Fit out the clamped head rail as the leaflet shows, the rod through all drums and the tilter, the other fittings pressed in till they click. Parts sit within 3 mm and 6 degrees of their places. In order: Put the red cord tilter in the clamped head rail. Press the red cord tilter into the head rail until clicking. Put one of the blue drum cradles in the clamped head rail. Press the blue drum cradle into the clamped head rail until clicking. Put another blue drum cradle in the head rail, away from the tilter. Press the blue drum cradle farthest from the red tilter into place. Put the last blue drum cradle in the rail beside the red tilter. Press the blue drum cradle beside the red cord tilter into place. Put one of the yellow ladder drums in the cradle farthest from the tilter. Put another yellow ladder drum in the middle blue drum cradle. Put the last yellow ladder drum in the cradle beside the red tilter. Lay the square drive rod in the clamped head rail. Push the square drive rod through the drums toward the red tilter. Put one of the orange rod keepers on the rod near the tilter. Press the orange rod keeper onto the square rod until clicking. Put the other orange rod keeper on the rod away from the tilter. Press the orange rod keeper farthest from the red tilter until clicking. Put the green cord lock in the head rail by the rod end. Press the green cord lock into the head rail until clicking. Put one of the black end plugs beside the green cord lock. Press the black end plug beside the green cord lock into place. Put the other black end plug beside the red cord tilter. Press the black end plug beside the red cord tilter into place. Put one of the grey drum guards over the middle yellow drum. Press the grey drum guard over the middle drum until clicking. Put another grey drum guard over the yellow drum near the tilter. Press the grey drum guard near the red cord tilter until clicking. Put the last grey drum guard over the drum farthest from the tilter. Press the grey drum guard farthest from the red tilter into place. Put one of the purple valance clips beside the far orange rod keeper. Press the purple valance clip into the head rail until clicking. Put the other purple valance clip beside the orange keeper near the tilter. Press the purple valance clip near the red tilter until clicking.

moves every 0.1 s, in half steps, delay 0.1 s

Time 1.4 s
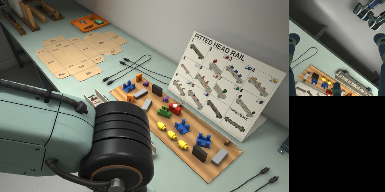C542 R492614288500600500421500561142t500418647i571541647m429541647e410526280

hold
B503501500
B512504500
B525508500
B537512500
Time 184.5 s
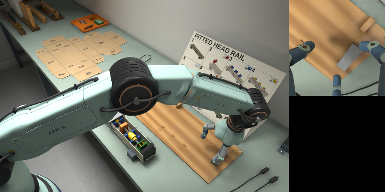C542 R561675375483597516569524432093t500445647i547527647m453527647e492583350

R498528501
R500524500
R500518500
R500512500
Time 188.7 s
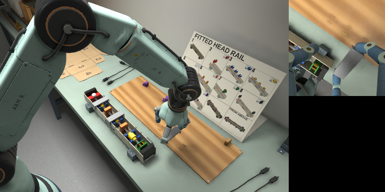C542 R511663387486597519564523427077t500454646i541522646m459523646e459543355

R388500528500504503500m512498499
R392500527501504502500i488498499
R407504522
R427510516
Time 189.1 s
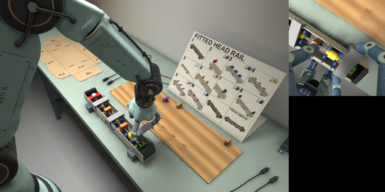C542 R490663392486597519562523425077t500454646i541522646m459523647e449537356

R455512511i487499499m513498499
hold
R497500500i486499499
R500500500500502500500
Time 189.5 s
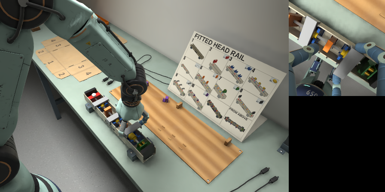C542 R482665394486597519562523425077t500454646i541523647m459523647e444535356

R500500500m514498499
hold
Ri485498498
R500502500498498501500
R500508497497496500500m515498498
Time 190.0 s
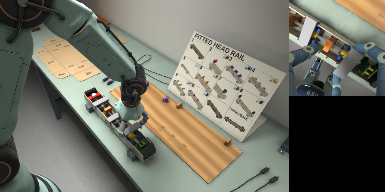C542 R482665394486597519561523424077t500454646i541523647m459523647e444535357

R500518497
R500528500499498498500i484497498m515498497
R500530500m516498497
R500522500
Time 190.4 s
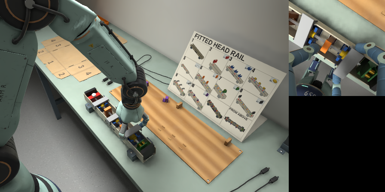C542 R482668393486598517563522425077t500454646i541523647m459523647e446536358

R500512500i484497497
hold
R500502500i483497497
Rm517498497
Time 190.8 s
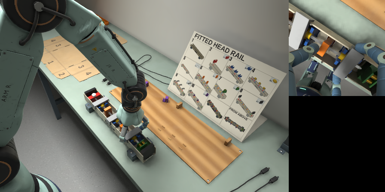C542 R482671393487598517563522425077t500454646i541523647m459523647e448538359

hold
Rt500488500i494503499m506505499
Ri496505499m504506499
Ri497505499m503507499
Ri498505500m502506500
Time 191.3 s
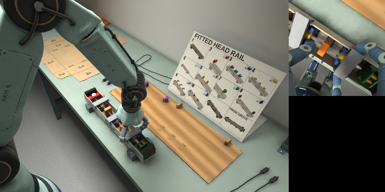C542 R482672393487598517563522425085t500446647i541525646m459525646e448538359

Ri500504500m500506500
Ri501504500m499505500
Ri502503500m498504500
Ri503503500m498503500
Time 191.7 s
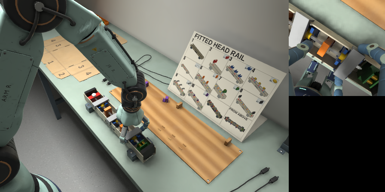C542 R482672393486598517563522425092t500443646i543529646m457530646e448538359

Ri505500500m496500500
Ri506499500m495497500
Ri505498500m495497500
Rm497498500
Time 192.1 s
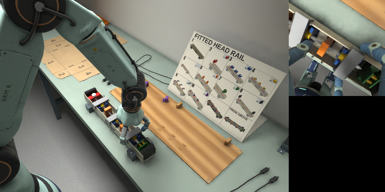C542 R482672393487598517563522425097t500443646i547530646m454531646e448538359

R500488500
R500468500
R506460492495500497500
R518468478487500490500
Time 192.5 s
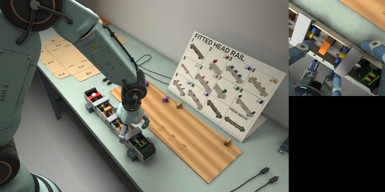C542 R482667393487598517563521425099t500443646i550529646m451529646e445535357

R529484463479500484500
R539498453472500479500
R542508450472500479500
R540514454480500485500
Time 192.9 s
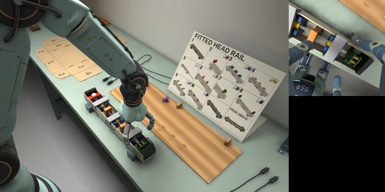C542 R488664385498600503564504424099t500443646i550529646m451529646e443534356

R529516466488500492500
R513516484
R502516496
R499518498
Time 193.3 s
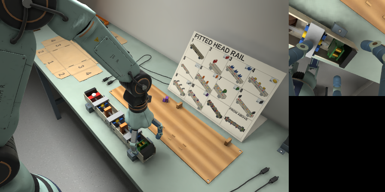C542 R495667378505600493564492424099t500443646i550529646m451529646e445535357

R499522498499500498500
R499528498
R499534498
R500536497t500498502
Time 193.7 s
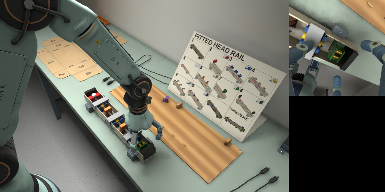C542 R494669378504600496564494424098t500444645i550529646m451529646e447536357

R502536496t500497503
hold
Rt500497503
R500536503t500498503
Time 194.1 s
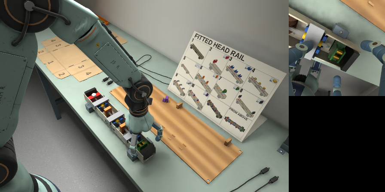C542 R494669378503600498563497422099t500443645i550529646m451529646e447536357

Rt500499503
R498524507t500514502i489494500m511493500
R496500508
R501482517488492495500i489494500m510493500
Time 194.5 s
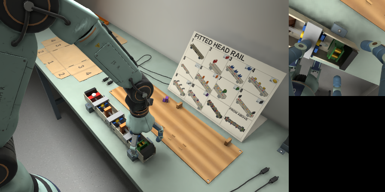C542 R494669378502600498563497422091t500443647i545526646m455526646e447536357

R512472524489494493500i490494500m510494500
R521474550495494497500t500511499i490494500m510494500
R533484584500486503500t500512499i490494500m510494500
R542494608501480507500t500513499i490494500m510494500
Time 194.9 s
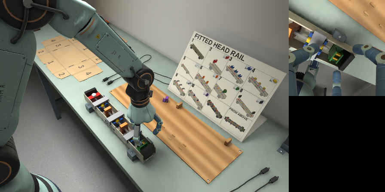C542 R497664384504600494567493426066t500456647i534520647m466520647e445536358

R545500614503476510500t500512500i490494500m510494500
R543502615506472511500t500511500i495497500m504498500
R544502616509470511500t500504500i496498500m504498500
R544500616510470510500i499499500m501500500
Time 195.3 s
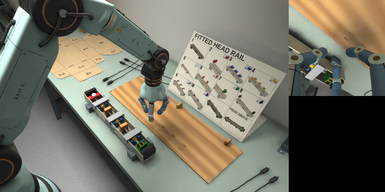C542 R507663412497600497581501442038t500474646i524514647m477513647e456550372

R544502616510470510500t500506497i490494496m511494496
R543508612510474510500t500503500i498499500m502499500
R543520605509476508500t500509497i489494495m511494495
R535536583508480506500t500499502i503502502m497502502
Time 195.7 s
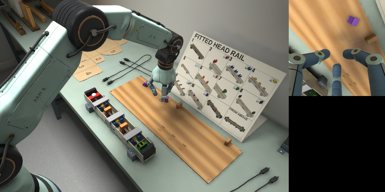C542 R515664435490600501591509459026t500478645i518510645m483510645e463563381

R522552555508486504500
R512546527t500496502
R505524509503498500500i502501501
hold
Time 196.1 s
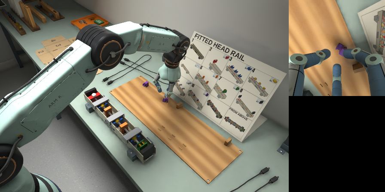C542 R520674448486599504594514469030t500477647i520512646m480512647e469582389

hold
hold
hold
R502512499500498500500
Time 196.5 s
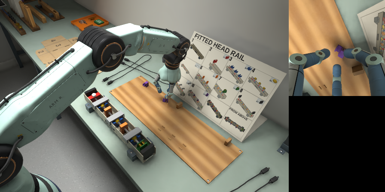C542 R520674448486599504594514470031t500477647i520512647m480512647e469582389

R502522499502496499500
R502526499
R502524499
R500520500
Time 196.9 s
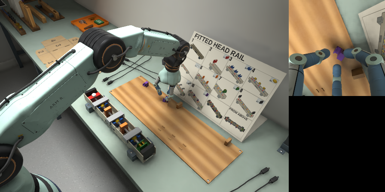C542 R520678448487599504595514471031t500477647i520512647m480512647e470584389

R500512500
hold
R500502500
hold
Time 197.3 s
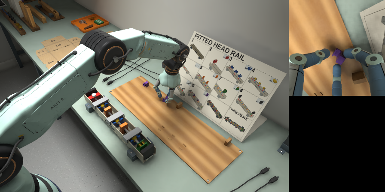C542 R520681448487599505595514471031t500477647i520512647m480512647e470585390

hold
Rt500505500i496498500m504497500
hold
Rt500505500i496497500m505497500
Rt500502500i498499500m502499500
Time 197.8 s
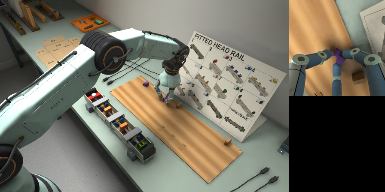C542 R520681448487599505595514471022t500481647i517510647m483509647e470585390

Rt500504499i495497498m505497498
Rt500508496i489494494m511494494
Rt500512494i484491491m516491491
hold
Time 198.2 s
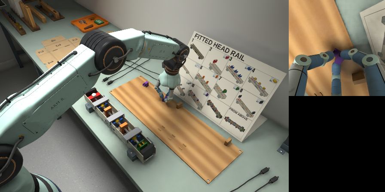C542 R520681448487599505595514471012t500489643i515505645m486505645e470585390

hold
hold
hold
R500496500t500503499
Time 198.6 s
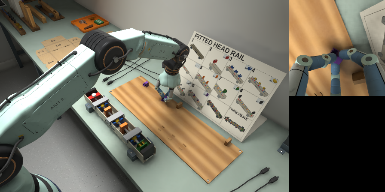C542 R520681448487599505595514471011t500491643i515505645m486504645e470585390

R500492500i485496493
R500482500
R500472500t500504498
R500466500m515496493
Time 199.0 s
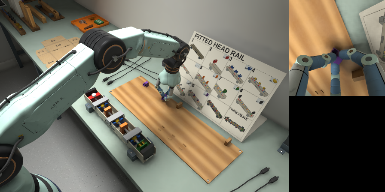C542 R520677448487599505595514471011t500490643i514505645m486504645e470583389

R500468500
R500480500
hold
Rm515497492
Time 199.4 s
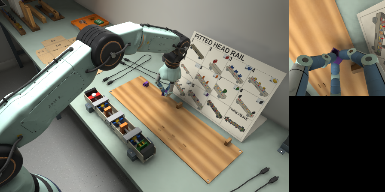C542 R520672448487599505595514471011t500490643i514505645m486504645e469581389

hold
R499496498
R494476492499494498500
R484454484499488498500m515497493
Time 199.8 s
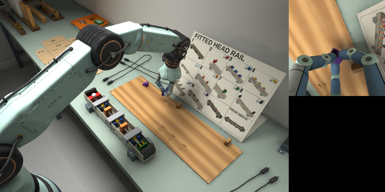C542 R520670447487599504595513473011t500490643i515505645m486504645e468579388

R460454461500478497500
R438466434502468496500
R424478420502458496500
R419492414501452494500
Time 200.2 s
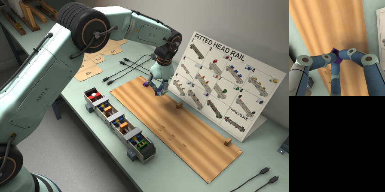C542 R508663435490599503599510496011t500491643i515505645m486504645e459558380

R416498414499448496500
R416498414499446496500
R416500414499446496500
R416500414497450497500i484497493
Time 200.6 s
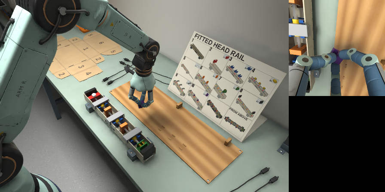C542 R492662418494600500595506530011t500491643i515505645m486505645e450545372

R419500414497454497500
R424504420497460497500i484497492
R435508434497472500500
R456512453497484500500t500503498
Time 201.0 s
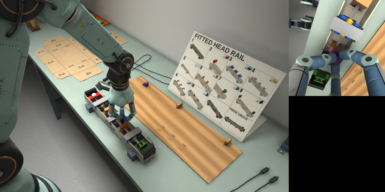C542 R473663398497600498579504561011t500491643i514505645m486505645e437533361

R477510475498492501500
R492502494498496501500m516497492
R500500500
hold
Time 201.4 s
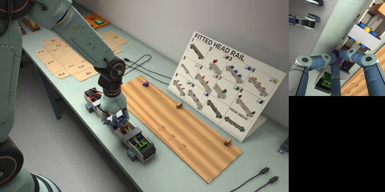C542 R470664395497600497577504564011t500491643i514505645m486505645e435532359

hold
R500508500500500497500
R498516501502500496500
R498520501502500496500
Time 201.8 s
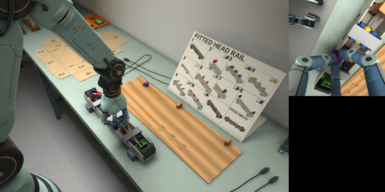C542 R470666395499600497577503564011t500491643i514505645m486505645e436533360

R500522500m516498492
R500520500
R500514500
R500508500
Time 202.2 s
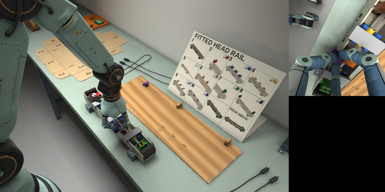C542 R470670395500600498577502564010t500491642i514505644m486505645e438534362

Rm516498493
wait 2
Rt500501500i492499497m508499497
Rt500501500i499500500m501500500
Rt500498500i502501500m498501500
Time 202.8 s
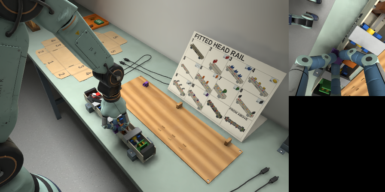C542 R470670395500600498577501564011t500490643i514505644m486505645e438534362

Rt500496500i504502500m496502500
Rt500487501i508506501m491507501
Rt500486502i509509501m489509502
Rt500488503i506507502m489510503
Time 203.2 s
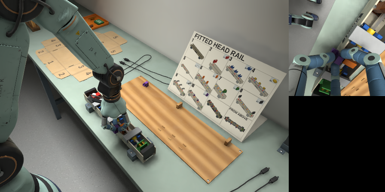C542 R470670395500600498577501564019t500485643i519507645m484506644e438534363

Rm496505501
R505494503498500504500t500497502i500501501m500502501
R516482513493500511500t500498501
R527482520487500516500
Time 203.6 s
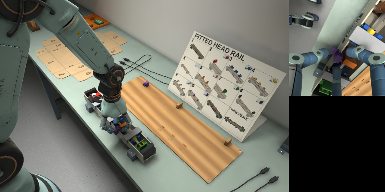C542 R471670396498600497577504564040t500473646i525514647m475515646e439535363

R533498524487500519500
R528510521491500515500
R513516510
R501516502
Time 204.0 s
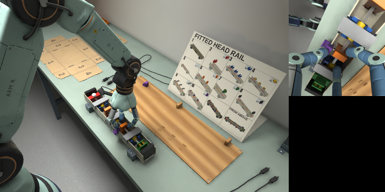C542 R476669400487599489576517563040t500472647i524514647m476514647e445540368

R497518500
R498526501
R500532500
R498536501t500499502
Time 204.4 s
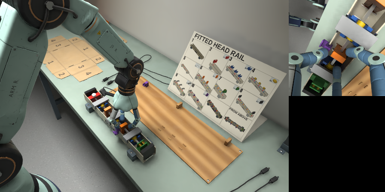C542 R476670400485598488575519563040t500473645i524514647m476514647e446541369

R498538501502502496500
R498540501t500499504
hold
hold
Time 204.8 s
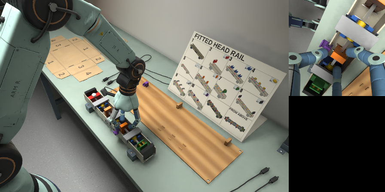C542 R476671400483598486575522562040t500472644i524514647m476514647e448543370

R498516501t500500503i496498500m504497500
R500494503
R501482514506504492500t500503501
R506474532505510493500t500503499i496498499m504498499
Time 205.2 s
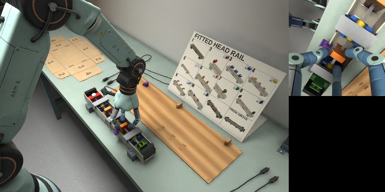C542 R477670400484598487575521562036t500472647i522513647m478513647e447542370

R517480561502522493500t500510497i488493495m512493495
R526490588501536494500t500502500i501500500m500501500
R530498602501546494500i503502501m497502501
R531500607502554493500
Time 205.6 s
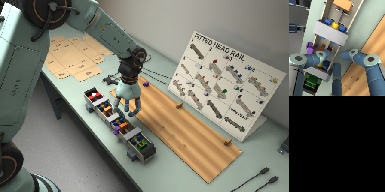C542 R480666413486599490585517549020t500479645i514508644m486508644e446544373

R528500606503560495500
R530500605503562495500
R532502608503564497500
R532502608503566497500
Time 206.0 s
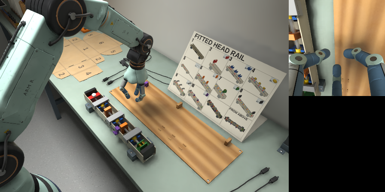C542 R486666437487599497599513508031t500477647i520512646m480512646e450553383

R531502607503562497500
R530504605504558499500
R529512604503552500500
R527522595503546500500
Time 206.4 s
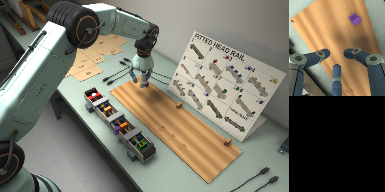C542 R494666463488599504590512458031t500477647i520512646m480512646e456574396

R521536566503532500500
R512542539503520500500
R504528517503512500500
R502510506
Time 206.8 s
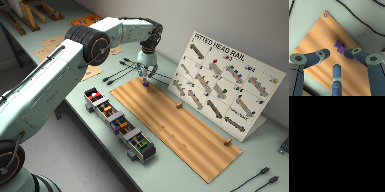C542 R497673476489599507579513440031t500477647i520512646m480512646e458588402

hold
hold
R497512500
R496522501502502499500
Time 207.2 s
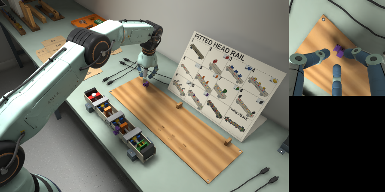C542 R497674477489599508578514438031t500477647i520512646m480512646e458589402

R498526501
R500524500
R500518500
R500510500
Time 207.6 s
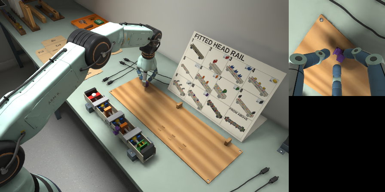C542 R497679477489599509577514438031t500477647i520512646m480512646e458590402

hold
R500502500
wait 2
Rt500505500i496497500m504498500
hold
